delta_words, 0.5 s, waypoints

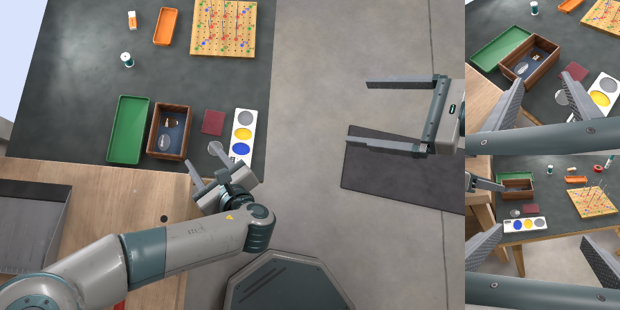R 264 596 236, -75 59 30, 40 4 91, 128. L -75 732 175, -43 63 65, 80 -8 60, 62. Camera 875, 0 97 24, 100 0 0

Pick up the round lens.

R right 0 tipaway 0 L right 38 down 92 away 45 tipnear 1 ccw 5 tipleft 5
